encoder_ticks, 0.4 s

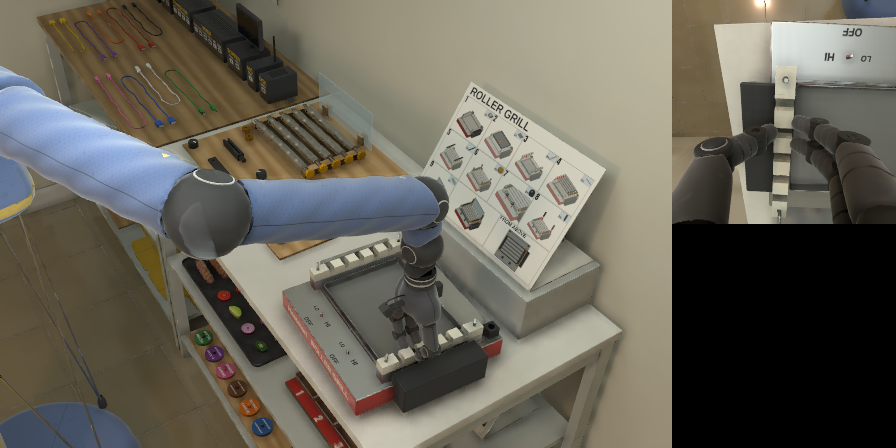R joints 97 78 -119 82 -67 3 16, 627 -814 995, 1 -1 -100, 21 98 -1, 16, tips 0 -20 176, 15 18 177, -15 19 178. Torso joints 912. Base. Camera -150 -1535 2160, 48 61 -63, 78 -62 0
3150,2934,691,2978,1286,2087,2235,16,0,-20,176,15,18,177,-15,19,178,912,0,0,2048

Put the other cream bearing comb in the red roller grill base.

3150,2933,691,2978,1286,2088,2236,17,0,-22,176,15,20,178,-15,21,178,911,0,0,2048
